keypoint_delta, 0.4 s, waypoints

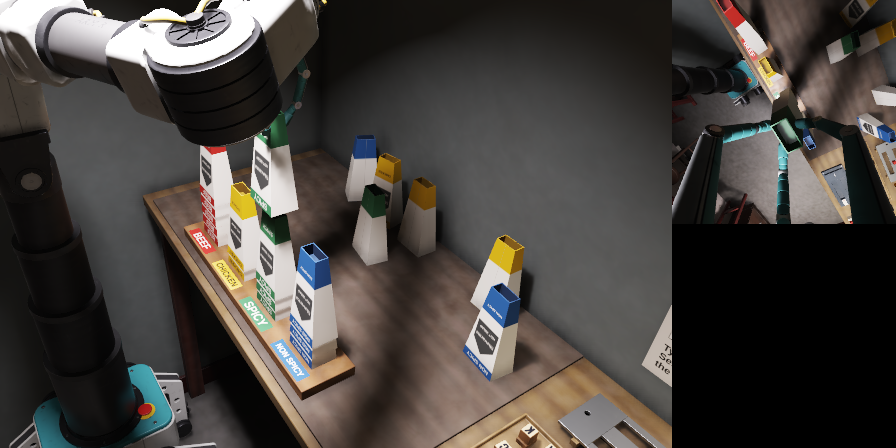R -94 396 830, -5 100 -3, 89 3 -46, 34, tips 0 -23 199, 23 12 200, -19 9 198. Base. Camera 1616, 2 58 82, 100 -3 0

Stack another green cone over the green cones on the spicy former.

R501599494514499498487499513t500502499i493496498m504501499 B500500500
